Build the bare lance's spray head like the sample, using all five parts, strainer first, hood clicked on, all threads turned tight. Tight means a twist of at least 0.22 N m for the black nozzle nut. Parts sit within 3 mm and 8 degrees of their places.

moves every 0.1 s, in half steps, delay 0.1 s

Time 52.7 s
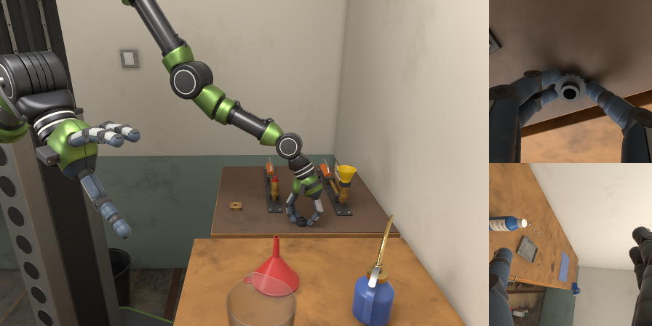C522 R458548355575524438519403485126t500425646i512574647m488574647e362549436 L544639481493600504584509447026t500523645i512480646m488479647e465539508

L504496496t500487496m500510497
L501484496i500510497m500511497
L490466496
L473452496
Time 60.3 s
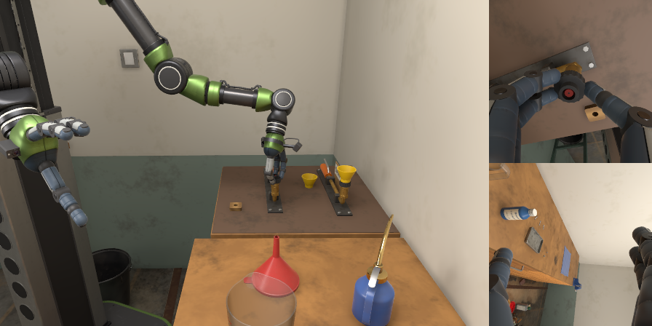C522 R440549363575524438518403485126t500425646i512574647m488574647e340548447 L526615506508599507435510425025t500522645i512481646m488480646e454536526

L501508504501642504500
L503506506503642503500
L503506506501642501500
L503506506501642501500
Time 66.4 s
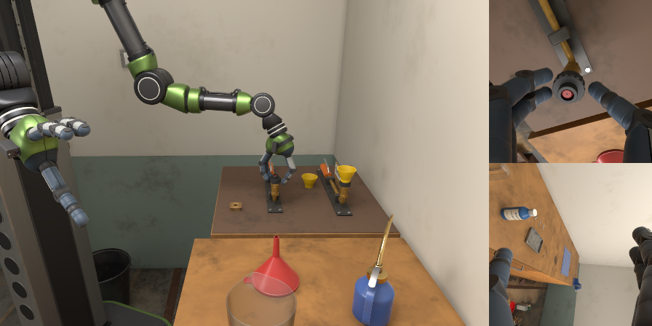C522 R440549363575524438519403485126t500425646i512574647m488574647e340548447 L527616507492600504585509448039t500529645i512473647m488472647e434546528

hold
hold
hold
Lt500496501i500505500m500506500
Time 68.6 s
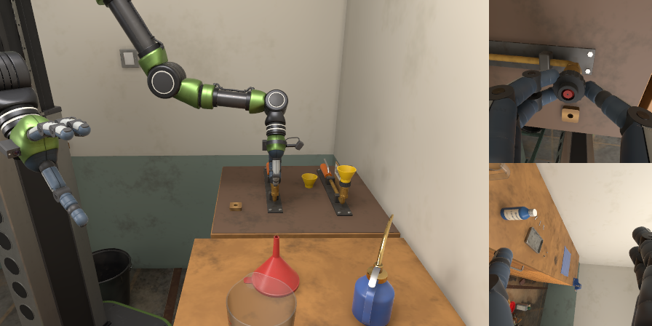C522 R440549364575524438519403485126t500425646i512574647m488574647e340548447 L526616506504600509473510404025t500522645i512480646m488480647e447540528

L500502503500642503500
L500502503500642503500
L501502504500644503500
L501502504500644503500
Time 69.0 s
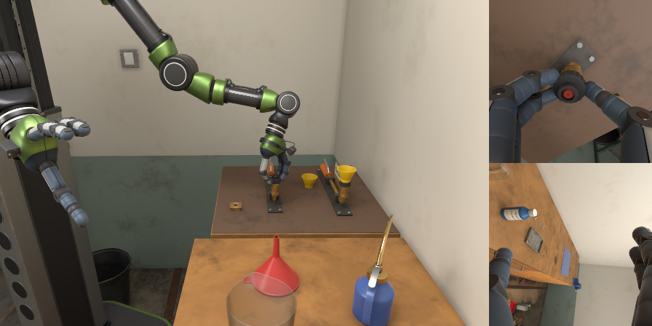C522 R440549363575524438519403485126t500425646i512574647m488574647e340548447 L526616507509600503411510455025t500522645i512480646m488480647e457534525

L501502504503642503500
L503502506504642501500
L503502506503642500500
L504502504501642501500
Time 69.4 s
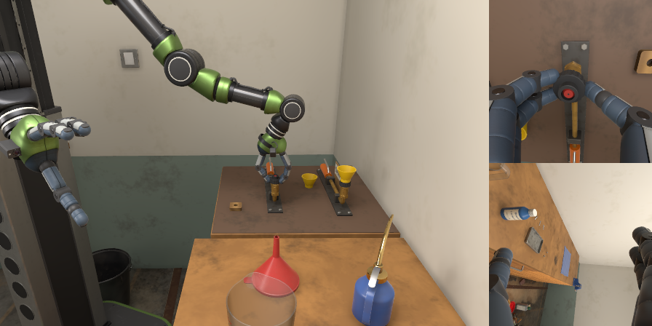C522 R440549363575524438519403485126t500425646i512574647m488574647e340548447 L526616507509599496407510535025t500522645i512480646m488480647e459531521

L504502504501642501500
L506502506503642500500
L506504503503642500500
L506502503503642500500
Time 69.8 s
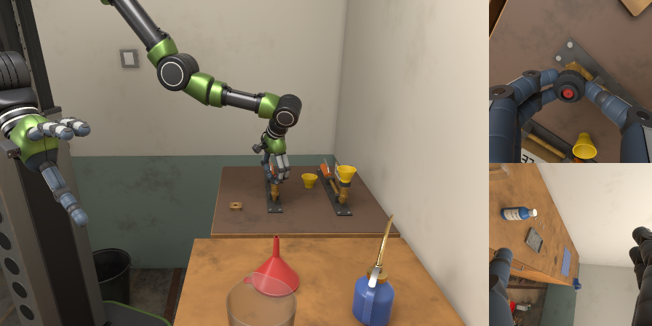C522 R440549363575524438519403485126t500425646i512574647m488574647e340548447 L526617507504600491462510592025t500522645i512479646m488480647e453535519

L506502503503642500500
L507502501501642499500
L507502501501640499500
L507502501501640499500
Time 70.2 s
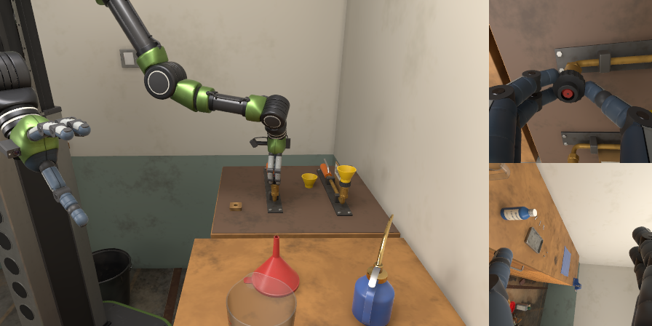C522 R440549364575524438519403485126t500425646i512574647m488574647e340548447 L527617507495600492551509585025t500522645i512479646m488480647e442541521

L506502500501642499500
L506502500499640499500
L504502499499638499500
L506502500500620497500
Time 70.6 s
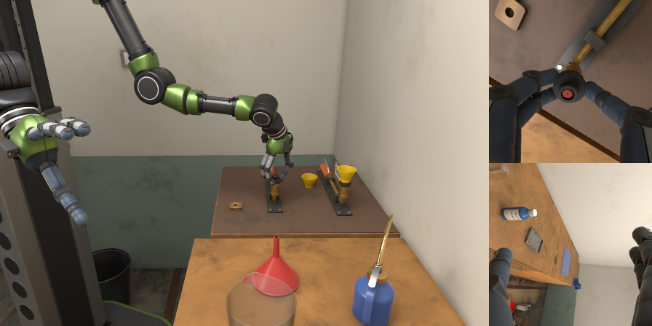C522 R440549364575524438519403485126t500425646i512574647m488574647e340548447 L527617507491600497595510531025t500522645i512479646m488480647e435545525

L506502500500580497500
hold
hold
hold
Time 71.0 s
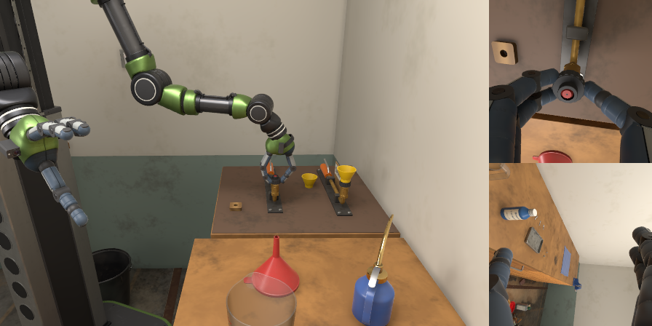C522 R440549363575524438518403485126t500425646i512574647m488574647e340548447 L527617507492600501600508497025t500521645i512479646m488479647e433546526

hold
L504502501499502501500t500490497i500508498m500509497
L504502501499504501500t500496499i500504499m500504499
L504502501499504501500t500501500i500499500m500499500
L503502503499504501500t500502500i500498500m500499500
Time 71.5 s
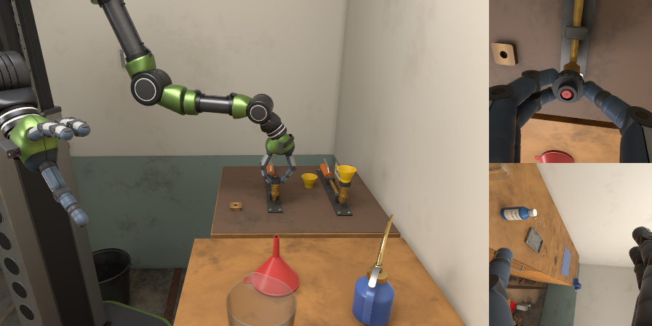C522 R440549363575524438519403485126t500425646i512574647m488574647e340548447 L527617507492600501600508495026t500521645i512478647m488478647e433546526

L503502503500500500500t500503500i500498500m500498500
L501504501500488500500t500504500i500497500m500497500
L501506501499450501500t500505500i500496499m500496499
L500506503500410503500m500496499
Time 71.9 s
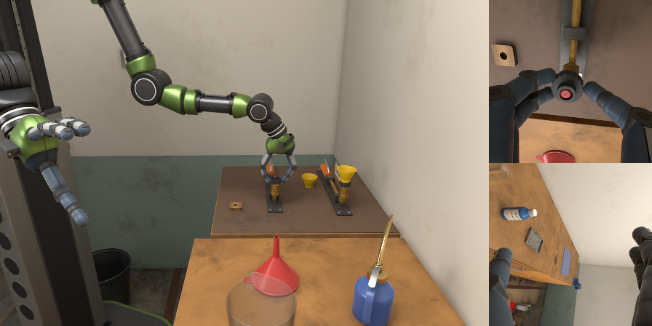C522 R440549364575524438519403485126t500425646i512574647m488574647e340548447 L527616507492600500600508497033t500525645i512475647m488475647e433546526

L500504503500378503500i500498500m500498500
L501502504500364500500
L503502503501358499500
L503502506501358499500
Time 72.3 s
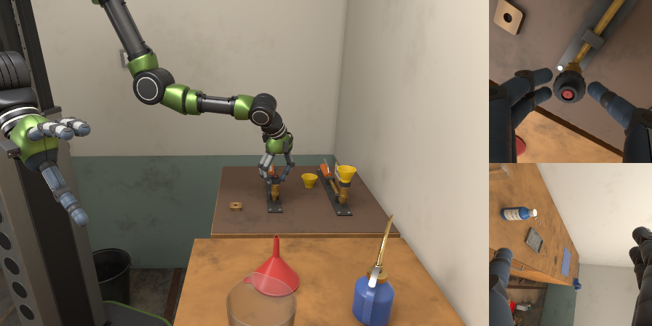C522 R440549363575524438519403485126t500425646i512574647m488574647e340548447 L526617507493600494579510560039t500528645i512472647m488472647e437544523

L501504504501358501500
L500504503501358501500
L501504501500358503500
L500502500500358503500
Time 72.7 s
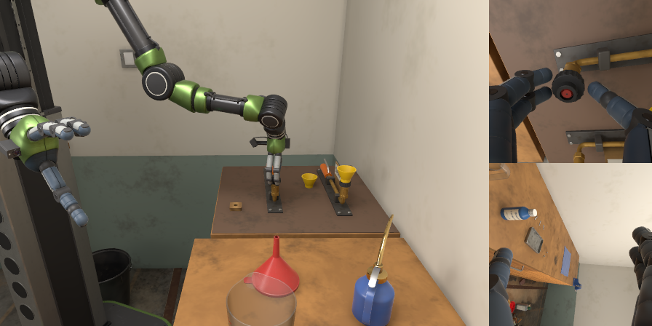C522 R440549363575524438519403485126t500425646i512574647m488574647e340548447 L526617507501600490499510600039t500528645i512472647m488472647e447539520

L499502501500358503500
L497502500500358503500
L499502499500358503500
L501502499499358504500
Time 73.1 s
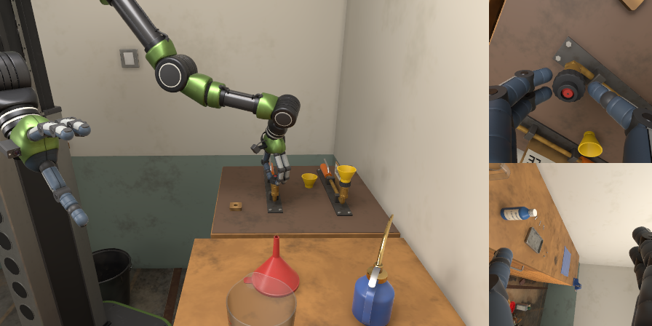C522 R440549363575524438519403485126t500425646i512574647m488574647e340548447 L526617507508600494426510566039t500528645i512472647m488472647e457533520

L501502499497358503500
L501504499497360503500
L503504497499360501500
L504504499499358501500
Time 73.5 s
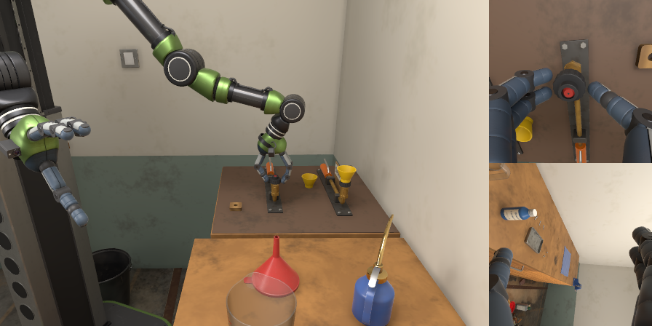C522 R440549364575524438519403485126t500425646i512574647m488574647e340548447 L526616507510600501401510491039t500528645i512472647m488472647e459531523

L504504499499358501500
L504504499497358500500
L506504497497358500500
L506504500497358500500
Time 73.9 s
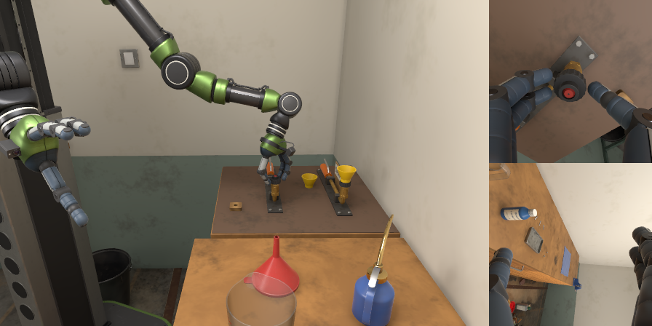C522 R440549364575524438519403485126t500425646i512574647m488574647e340548447 L526616507506600508439510421039t500528645i512472647m488472647e453536527

L507504498497358500500
L506504500499358499500
L506504500499358499500
L506504503499358499500
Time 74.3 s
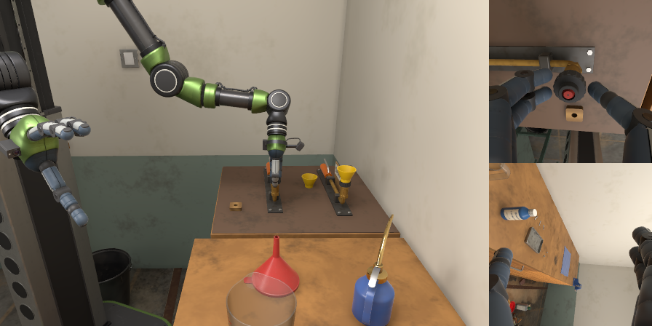C522 R440549364575524438519403485126t500425646i512574647m488574647e340548447 L526616506499600509507509401039t500528645i512472647m488472647e442542529

L506504503500358497500
L507504501500364497500
L508502500500402497500
L508502500500446497500
